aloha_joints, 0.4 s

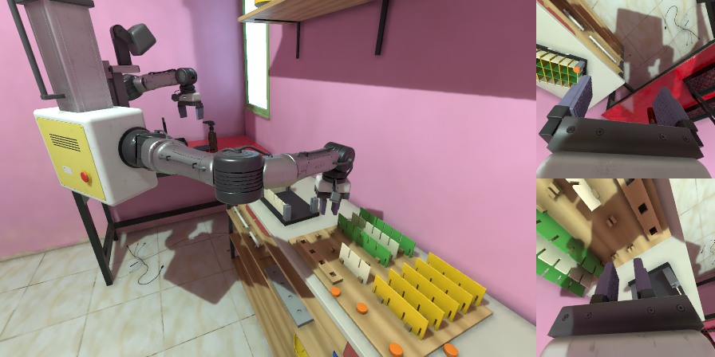R joints 75 109 -82 90 97 -87 -48, 243 -723 142, -3 5 -100, -48 88 6, 26. L joints 112 19 -87 99 113 -97 82, 448 12 336, 0 0 -100, 0 100 0, 94. Torso joints 218. Base. Camera -442 -883 557, 80 44 -41, 48 -88 -1
[1.963, 0.332, -1.510, 1.729, 1.970, -1.692, 1.433, 1.00, 1.313, 1.902, -1.426, 1.574, 1.693, -1.514, -0.831, 0.28, 0.218, 0.000, 0.000, 0.000]

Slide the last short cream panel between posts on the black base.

[1.964, 0.332, -1.510, 1.728, 1.970, -1.692, 1.432, 1.00, 1.297, 1.921, -1.456, 1.297, 1.709, -1.526, -1.434, 0.28, 0.218, 0.000, 0.000, 0.000]
